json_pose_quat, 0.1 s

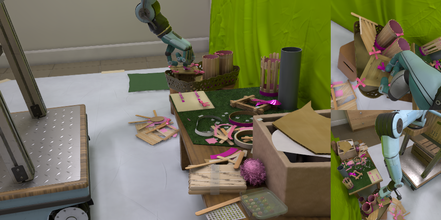R 736 217 31, -5 2 -100, 97 -26 -5, 7, tips 18 31 106, 18 63 108, 7 43 74, -10 40 66, -21 39 59. Camera 429 -1150 458, 16 91 -39, 98 -20 -5
{"arm": {"position": [0.736, 0.217, 0.031], "rotation": [0.021, -0.792, -0.610, 0.015], "gripper": 0.007, "thumb": [0.018, 0.031, 0.106], "index": [0.018, 0.063, 0.108], "middle": [0.007, 0.043, 0.074], "ring": [-0.010, 0.040, 0.066], "little": [-0.021, 0.039, 0.059]}}

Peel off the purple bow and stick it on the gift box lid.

{"arm": {"position": [0.738, 0.218, 0.027]}}
